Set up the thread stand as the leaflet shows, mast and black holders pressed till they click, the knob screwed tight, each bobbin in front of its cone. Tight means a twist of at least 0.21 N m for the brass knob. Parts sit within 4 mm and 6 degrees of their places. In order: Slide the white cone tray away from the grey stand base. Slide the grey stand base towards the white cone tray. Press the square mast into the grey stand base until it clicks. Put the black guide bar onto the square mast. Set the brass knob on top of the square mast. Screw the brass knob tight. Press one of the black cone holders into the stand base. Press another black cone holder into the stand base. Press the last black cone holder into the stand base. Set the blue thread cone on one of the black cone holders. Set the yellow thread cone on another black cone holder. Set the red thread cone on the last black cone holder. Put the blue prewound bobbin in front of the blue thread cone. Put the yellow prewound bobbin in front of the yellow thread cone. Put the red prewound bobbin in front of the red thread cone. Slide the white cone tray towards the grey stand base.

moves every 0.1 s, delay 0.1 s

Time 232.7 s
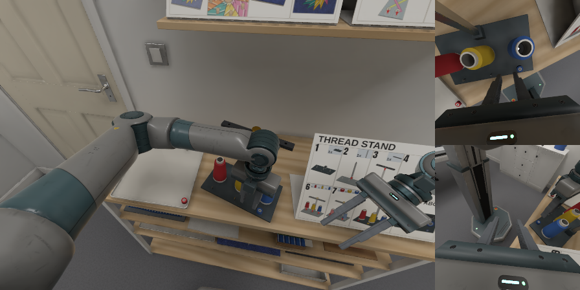C545 R571622293428564473465500594049e665554244 L524644327500600500583500445032e443582346 E506545

L436499533500510501500
L438499536500511501500e436486494
L440499539500511501500
L441499542500511500500
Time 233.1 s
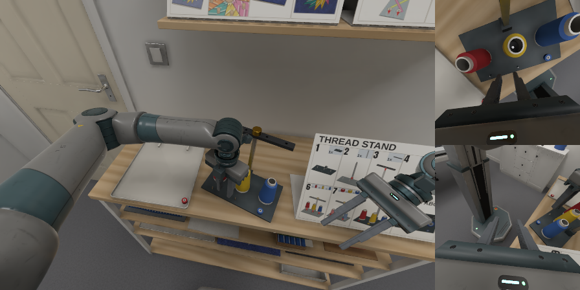C545 R572622293428564473465500594049e666554243 L504644339500600500576500435032e422578345 E506545

L443499544500511500500
L444499547500511500500
L446499548500511500500
L447499550500510500500
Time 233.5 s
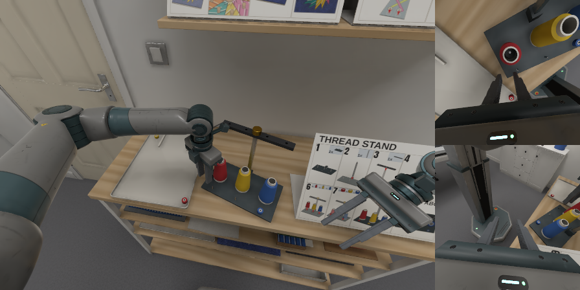C545 R572622293428564473465500594049e666554243 L486644353500600500568500426032e404574341 E506545

L448499551501510500500
L449499552501511500500e475488490
L450500552501511500500
L450499552501511501500
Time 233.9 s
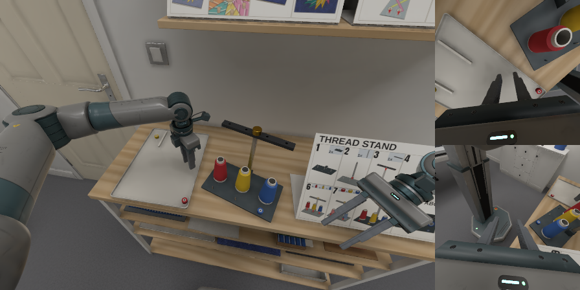C545 R572622293428564473465500594049e666554243 L470644370500600500559499419032e393571336 E506545

L450499552501511501500
L450499552501511500500
L450499553501511500500
L450499553501511500500
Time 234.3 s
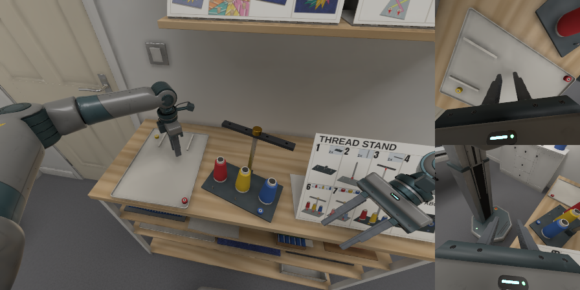C545 R572622293428564473465500594049e666554243 L454644387500600499548499412032e388568334 E506545

L451499553501511500500
L451499552501510500500
L452500551501510500500
L456499547501510501500e521496511
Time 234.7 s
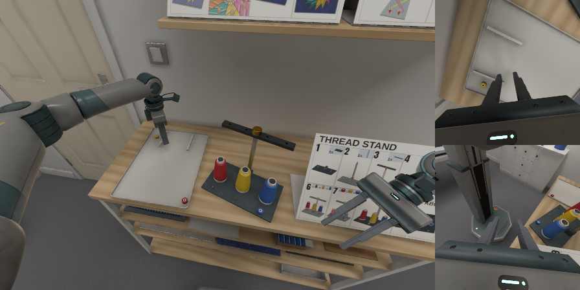C545 R572622292428564473465500594049e666554243 L441644402501600499539499408032e389568335 E506545

L461499541502509501500e521496511
L471499531502507501500
L480499521
L489501511
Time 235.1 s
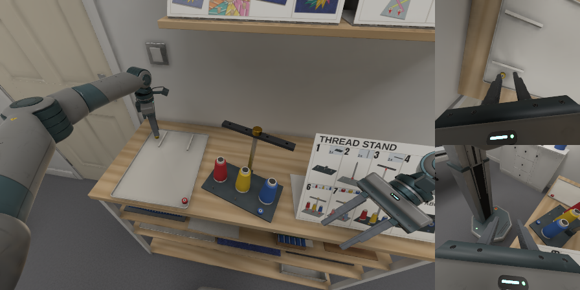C545 R572622292428564473465500594049e666554243 L428644416501600499529499404032e394567338 E506545

L495504505501501501500
L498505501
L500505499
L500503499
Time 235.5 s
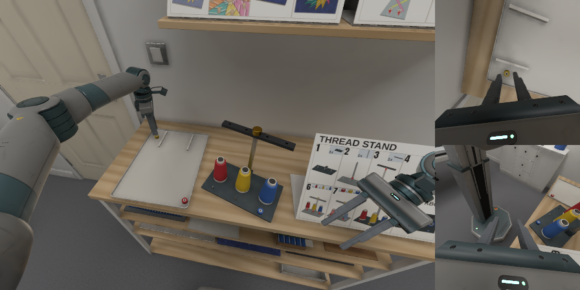C545 R572622292428564473465500594049e666554243 L425645419500600500527500404032e397567339 E506545

hold
hold
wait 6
L499511500
L498522501
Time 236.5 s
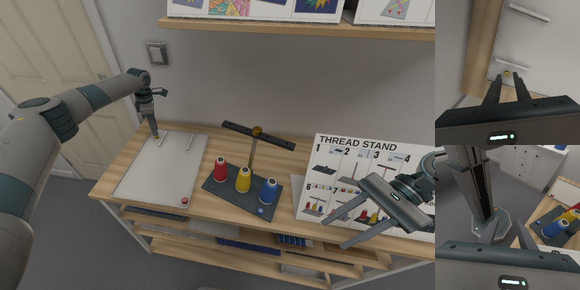C545 R572622292428564473465500594049e666554243 L425646419500600500527500404032e397568339 E506545

L498527501
L498523500
L498514499
hold
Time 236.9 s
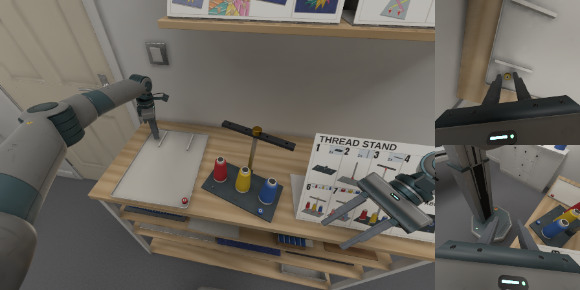C545 R572622292428564473465500594049e666554243 L425653420500600500527500404032e399572339 E506545

hold
L500500499500500499468
hold
hold
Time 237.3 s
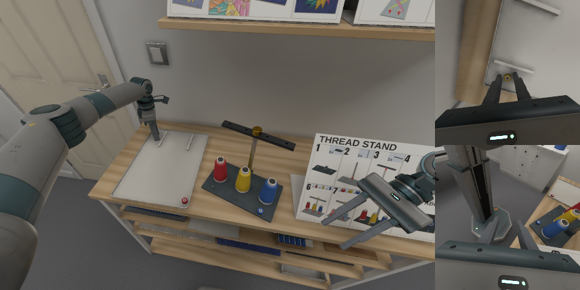C545 R572622292428564473465500594049e666554243 L425655420500600500527500404021e399573339 E506545

hold
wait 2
L506491492500499500500
L513483483500497500500
L526479470500493500500e478489491
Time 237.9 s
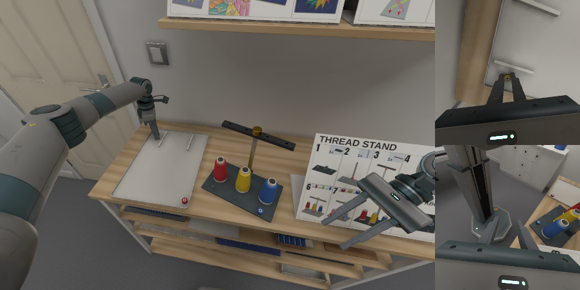C545 R572622292428564473465500594049e666554243 L425655420501600500527500404019e399573339 E506545

L536482459500491500500e478491491
L544487451499489500500e482493492
L548491448499488499500
L549493447499488499500
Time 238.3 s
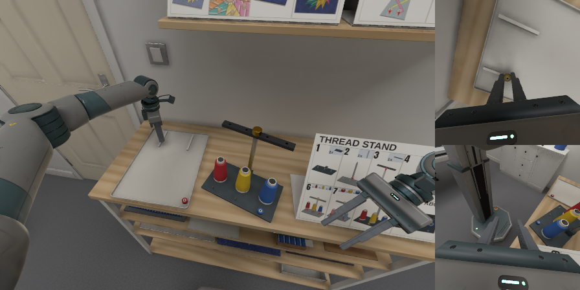C545 R572622292428564473465500593049e666554243 L435649409500600501535501406019e391569336 E506545

L549494446499488499500
L548494446499488499500
L549494446499487499500
L549494446499487499500
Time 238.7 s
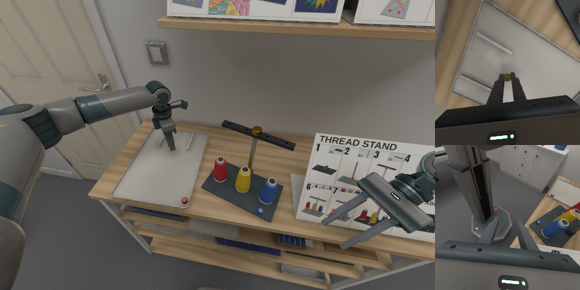C545 R572622292428564473465500593049e666554243 L451647392500600502548501412019e388569334 E506545

L550493447499487500500e514502507
L550493447499488500500
L549493447499488500500
L549494446499488499500
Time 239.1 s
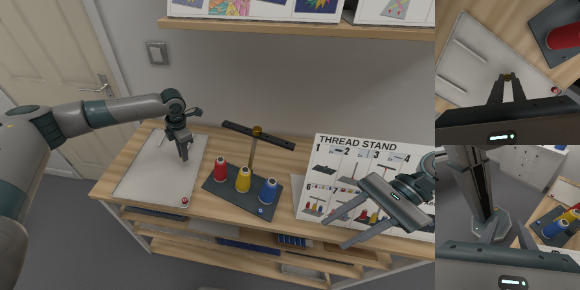C545 R572622293428564473465500593049e666554243 L467645376500600502560501420019e391570336 E506545

L548494447499488499500
L549494447499488499500
L549494447499488500500
L549494447499488500500e542506514
